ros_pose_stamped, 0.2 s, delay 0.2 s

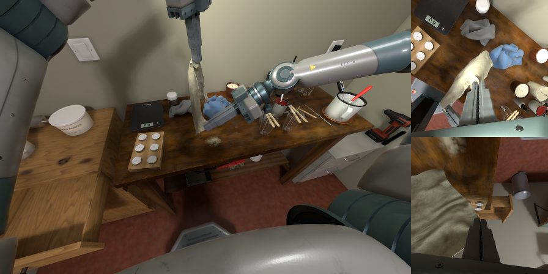R 448 -112 331, 5 82 -57, -99 14 11, 2. L 617 -117 487, 7 -9 -99, 67 -73 12, 2. Base. Head -14 50. Camera 130 -21 672, 62 -16 -77, -25 -97 0
right_pose: {position: {x: 0.4478, y: -0.1116, z: 0.3311}, orientation: {x: -0.563, y: 0.683, z: 0.340, w: 0.318}}
right_gripper: {position: 0.0019}
left_pose: {position: {x: 0.6173, y: -0.1167, z: 0.4870}, orientation: {x: 0.930, y: 0.364, z: 0.017, w: 0.056}}
left_gripper: {position: 0.0020}
base: {forward: 0.0000, left: 0.0000, turn_left: 0.000}
head: {pan: -0.251, tilt: 0.878}

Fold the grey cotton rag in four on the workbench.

right_pose: {position: {x: 0.4516, y: -0.1431, z: 0.3382}, orientation: {x: -0.592, y: 0.732, z: 0.251, w: 0.226}}
right_gripper: {position: 0.0000}
left_pose: {position: {x: 0.6370, y: -0.1021, z: 0.4645}, orientation: {x: 0.883, y: 0.468, z: 0.009, w: 0.024}}
left_gripper: {position: 0.0000}
base: {forward: 0.0001, left: -0.0001, turn_left: 0.000}
head: {pan: -0.251, tilt: 0.877}
